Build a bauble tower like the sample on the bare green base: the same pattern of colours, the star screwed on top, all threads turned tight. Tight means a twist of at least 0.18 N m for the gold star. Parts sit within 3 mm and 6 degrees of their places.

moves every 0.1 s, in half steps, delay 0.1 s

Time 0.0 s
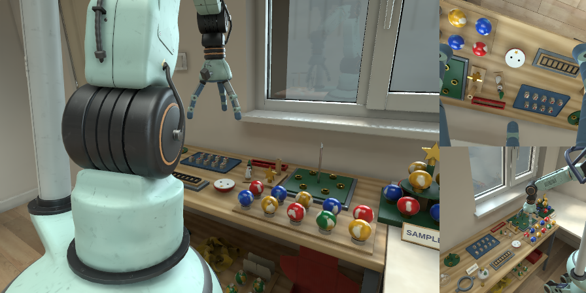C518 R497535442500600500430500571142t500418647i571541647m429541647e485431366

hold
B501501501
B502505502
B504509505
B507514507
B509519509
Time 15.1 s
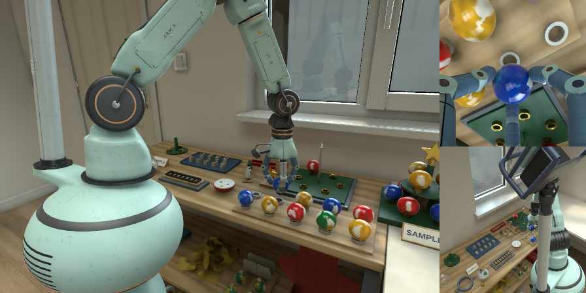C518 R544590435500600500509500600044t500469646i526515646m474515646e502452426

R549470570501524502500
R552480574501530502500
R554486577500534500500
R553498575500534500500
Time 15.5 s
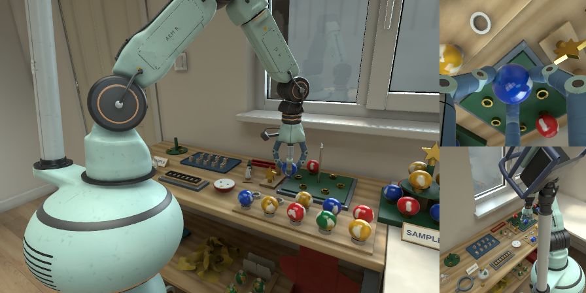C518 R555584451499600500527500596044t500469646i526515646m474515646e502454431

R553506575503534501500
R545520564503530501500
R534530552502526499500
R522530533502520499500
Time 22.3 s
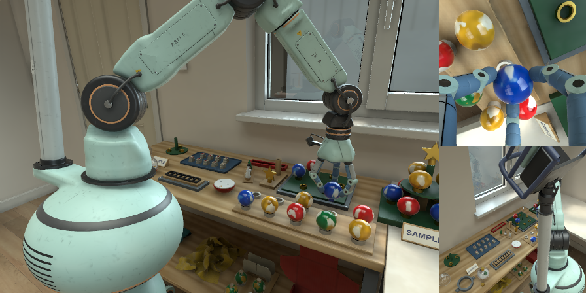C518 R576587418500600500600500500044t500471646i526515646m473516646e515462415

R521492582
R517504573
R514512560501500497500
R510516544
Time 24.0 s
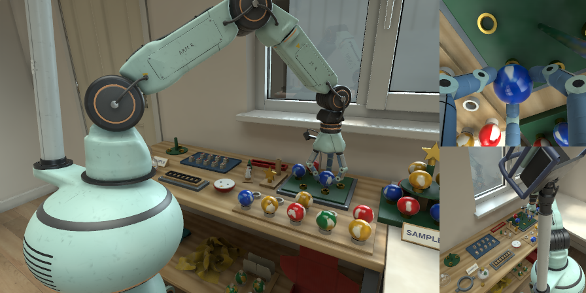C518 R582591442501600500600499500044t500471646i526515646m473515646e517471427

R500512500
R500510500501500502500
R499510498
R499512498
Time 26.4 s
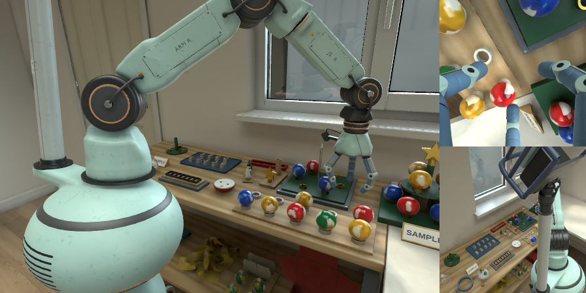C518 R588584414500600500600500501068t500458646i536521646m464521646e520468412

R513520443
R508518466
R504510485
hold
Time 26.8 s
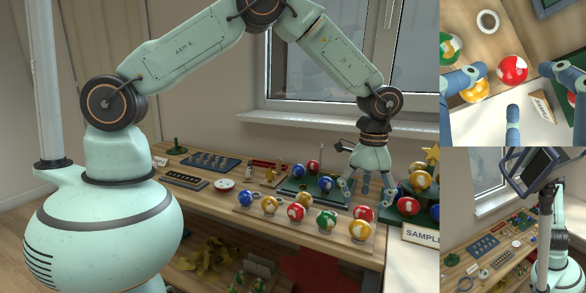C518 R591588401500600500600500500068t500458646i536521646m464521646e523472406

hold
R500500500498500501500
hold
hold
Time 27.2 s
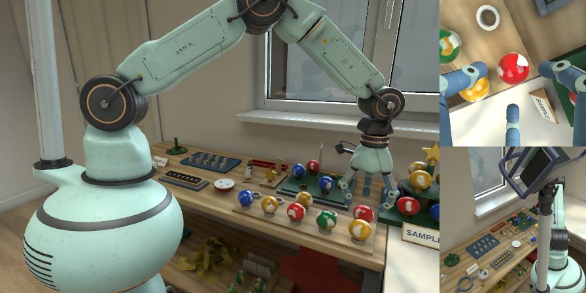C518 R591588401500600499600500501068t500458646i536521646m464521646e523472405

R499522503t500505500i496498500m504497500
R499542503502500499500
R501544502t500505500i496498500
R500534500t500505500i496498500m504498500
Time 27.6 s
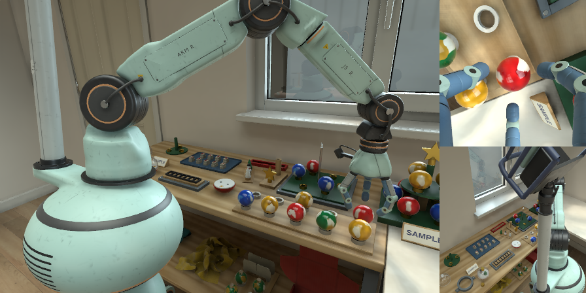C518 R591593401500600500600500500062t500462647i534520646m466520646e525475406

R500518500t500505500i496498500m504498500
R498506501t500505500i496498500m504498500
Rt500505500i496498500m504498500
Rt500505500i496498500m504498500
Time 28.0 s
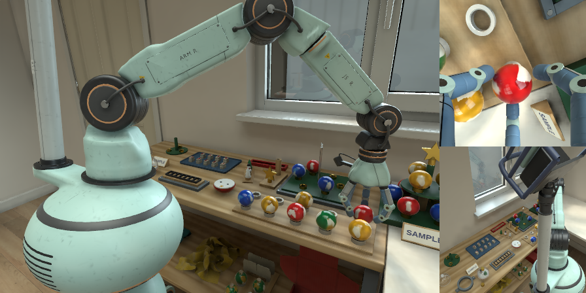C518 R591598401500600500600500501052t500467647i530518646m470517646e526478405

Rt500500501i496497500m504498500
Rt500499500m499500500
Rt500504499m503498499
Rt500510497i492496497m509495497
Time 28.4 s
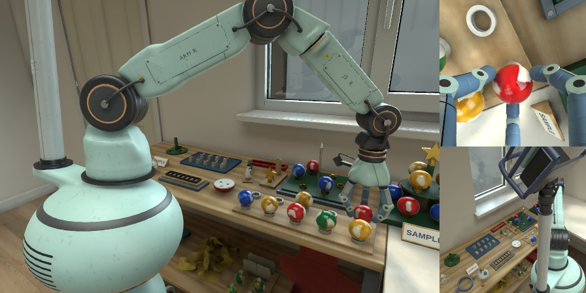C518 R591598401500600500600500501048t500468647i527515647m472516647e526477406

R500498500t500515495i486492494m516491494
R500482500t500515495i484491493m518490493
R499464503m517489493
R502448518t500513495
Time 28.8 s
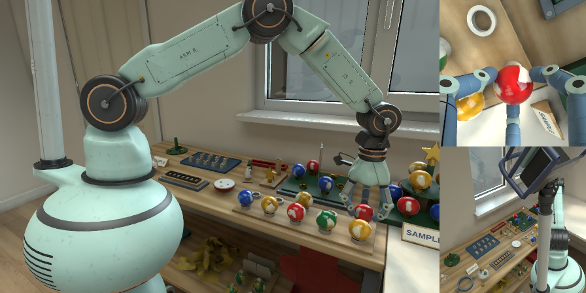C518 R591596401500600500600500501044t500471646i526515646m473516646e525476406

R507440539
R510448565
R512466586
R515480601
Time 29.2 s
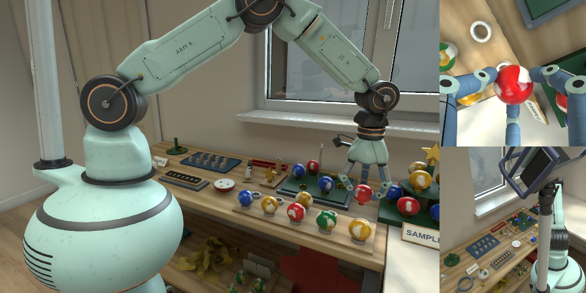C518 R592585409500600500600500501044t500471646i525515646m473516646e522471410

R515494601
R515504601501502502500
R516512600
R514518589
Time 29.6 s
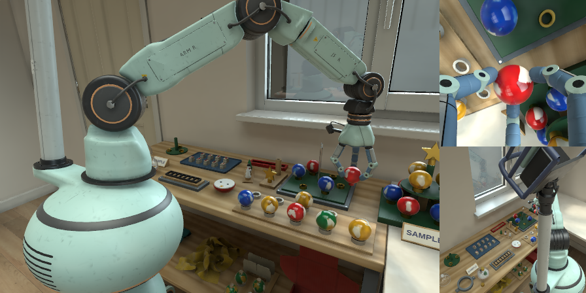C518 R595582432499600499600501500044t500471646i525515646m473516646e522475420

R511520574
R507520553
R504520535
R502512518
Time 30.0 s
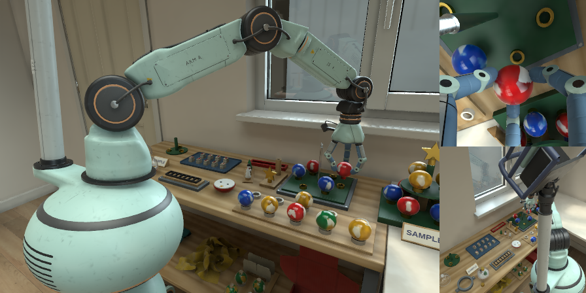C518 R598586448499600500600501500044t500471646i525515646m473516646e524484428

R501504504
hold
hold
hold
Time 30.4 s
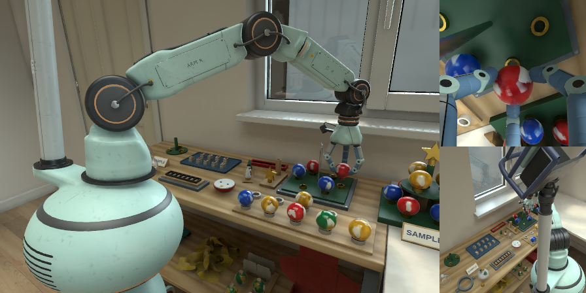C518 R598588451499600500600501500044t500471646i525515646m473516646e524486429

hold
R500502500
R500508500
R500510500500498500500
R500510500
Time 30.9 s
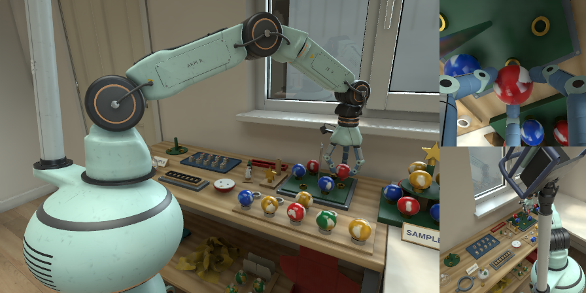C518 R598589450499600500600501500044t500471646i525515646m473516646e524486429

R498510501
R498512501
R500512500
R500510500
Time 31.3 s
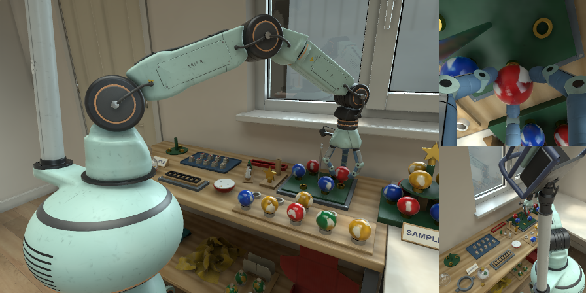C518 R598592451499600500600501500044t500471646i525515646m473516646e525487429

R500510500
R500512500
R500512500
R500510500
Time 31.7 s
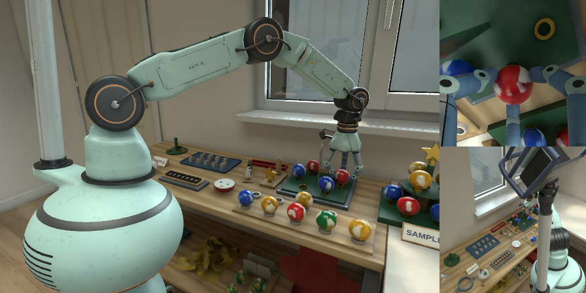C518 R598594451499600500600501500044t500471646i525515646m473516646e525489429

R500508500
R500506500
R500504500
hold
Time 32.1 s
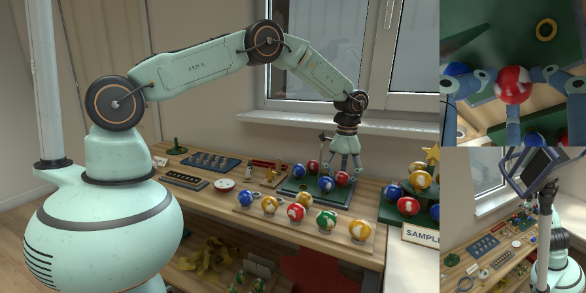C518 R598596451499600500600501501044t500471646i525515646m473516646e526490429

R500502500
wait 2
R500500500t500507498i492496497m509494497
Rt500501500i500500501m501500500
R500498500t500498500i502501500m498501500
R500496500t500496500i503502500m497502500
R502484499t500488500i509505500m491505500
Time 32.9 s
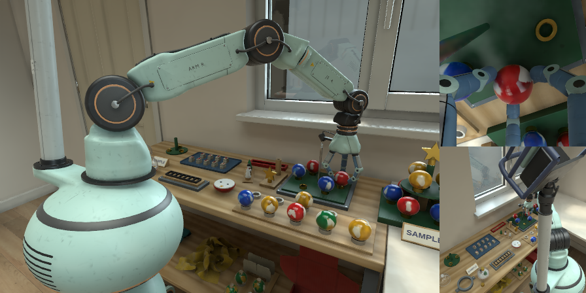C518 R598595451499600500600501501048t500469647i527516647m471517647e526490429

R498470497500502500500t500488500i510505500m491505500
R487456487500510500500t500492500i507503500m494503500
R472450476500520500500m498501500
R454458461500528500500
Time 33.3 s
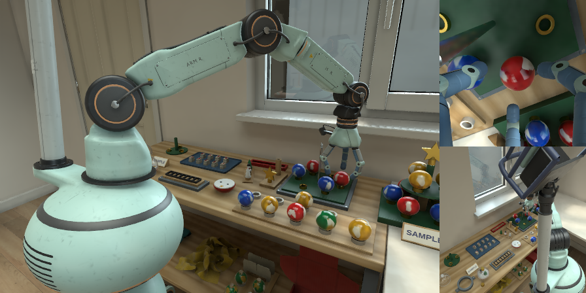C518 R596588449500600500600500495068t500458647i536521646m463522647e524485428

R440474446498532501500
R433488439498534501500
R431496440498534501500
R431502440499532503500
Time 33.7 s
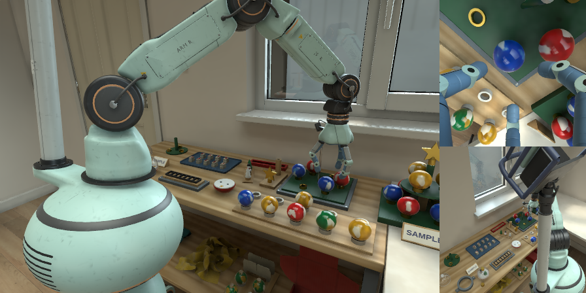C518 R583583437500600500596500471068t500458647i536521646m463522647e517468424

R432508437501532502500
R433510439500534500500
R433512439498534501500
R431514440498532501500
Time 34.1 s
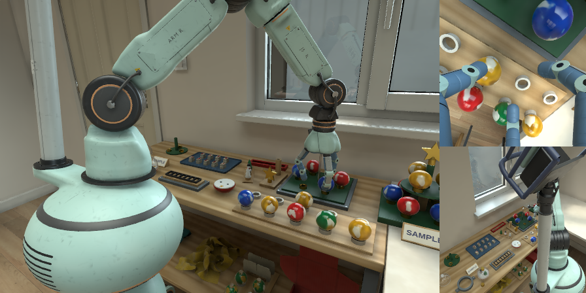C518 R568585423500600500585500448068t500458647i536521646m463522647e511458419

R432514442498532501500
R440510446498530501500
R450510454500524500500
R462508465500518500500
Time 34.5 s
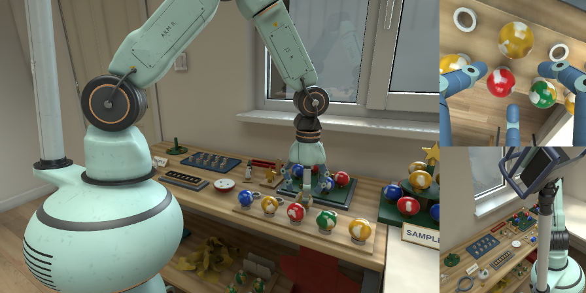C518 R554587411500600500571500429068t500458647i536521646m463522647e507452414

R472504476499514503500
R485500488
hold
hold
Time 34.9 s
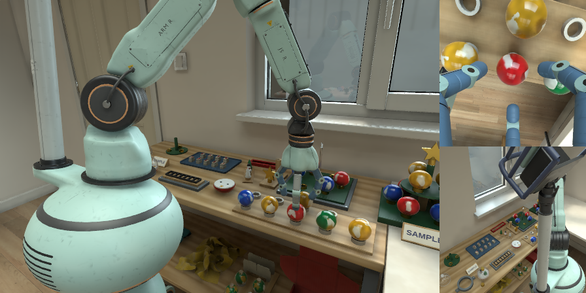C518 R549588406499600500565501424068t500458647i536521646m463522647e505450411

hold
R500522500t500505500i496498500m504497500
R500544500499502498500
R501546502t500505500i496498500m504497500
R500536500t500505500i496498500m504497500
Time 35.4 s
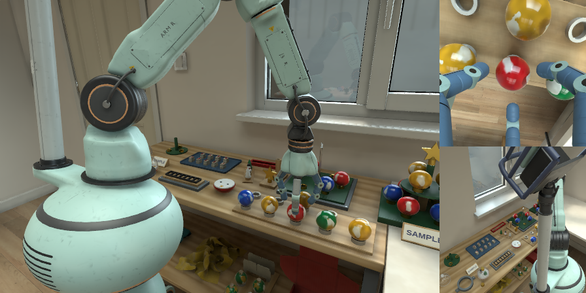C518 R549593406499600499564500423062t500461647i534520646m466520647e508453411

R500518500t500505500i496498500m505498500
R500506500t500506500i496498500m505498500
Rt500506500i496498500m505498500
Rt500506500i496498500m504497500
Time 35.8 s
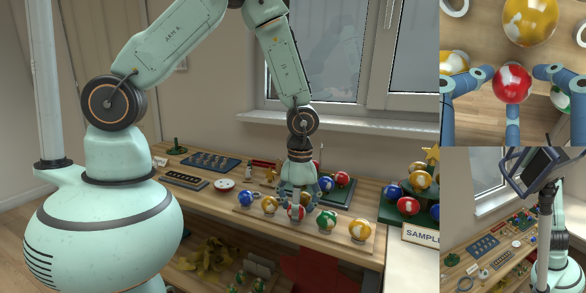C518 R549598406499600499564500423052t500467647i530517646m470517647e511457412

Rt500500499i496498500m504497500
Rt500502499i500499500m501499499
R500500500t500507498i494496498m507496498
Rt500513496i488493495m513492494
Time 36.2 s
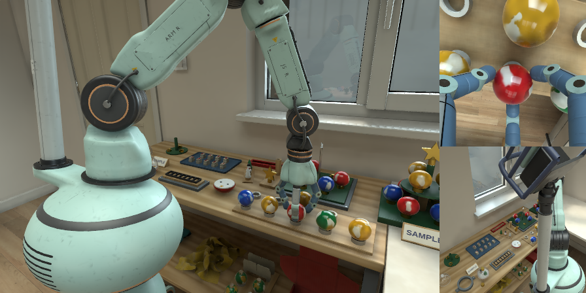C518 R549598406500600499564500423047t500468647i527516647m472516647e511457412

R500496500t500516495i483490493m517490493
R500480500m517489493
R499464506t500514495
R497450524
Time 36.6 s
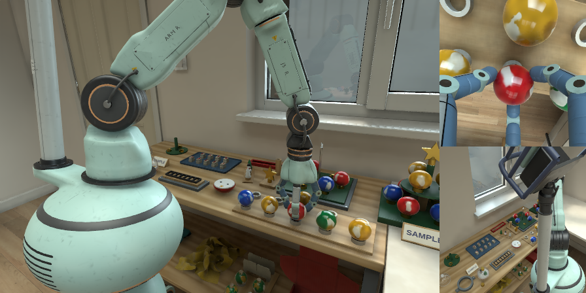C518 R549596406500600499564500423044t500471646i526516646m474516646e510455412

R495442547
R501448574
R512460593
R525476599
